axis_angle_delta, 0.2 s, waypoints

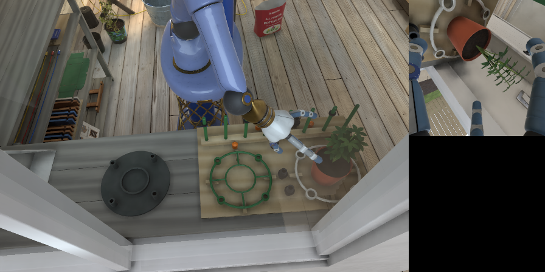R 521 311 195, 13 73 -67, 12 66 74, 142, tips 0 -82 147, 71 41 147, -71 41 147. Base. Camera 920 60 887, -54 -3 -84, 5 100 -7

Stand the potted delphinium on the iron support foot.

position: 0.0 0.2 -1.5; rotation: -0.29 0.09 -0.95 2.6; thumb: 0.0 0.0 0.0; index: 0.0 0.0 0.0; middle: 0.0 0.0 0.0
base: 0.0 0.0 0.0
